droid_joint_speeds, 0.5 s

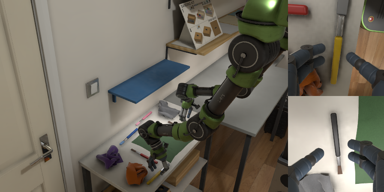R joints -7 18 56 -40 -81 -77, 554 -236 88, 0 0 -100, -5 100 0, 39, tips 0 -29 146, 12 27 147, -12 27 147. L joints -4 16 50 3 -105 4, 444 191 34, 0 0 -100, -100 -1 0, 34, tips 0 26 145, 12 -26 146, -12 -26 146. Torso joints 844. Camera -189 1071 1093, 55 -67 -50, -76 -64 1

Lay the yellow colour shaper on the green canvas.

[0.00, 0.00, 0.00, 0.00, 0.00, 0.00, 0.69, 0.000, 0.000, 0.000, 0.000, 0.000, 0.000, 0.000, 0.000, 0.000, 0.00, 0.06, -0.17, 0.00, 0.11, -0.01, 0.72, 0.000, 0.003, 0.000, 0.000, 0.000, 0.002, 0.000, 0.000, 0.002, 0.000]
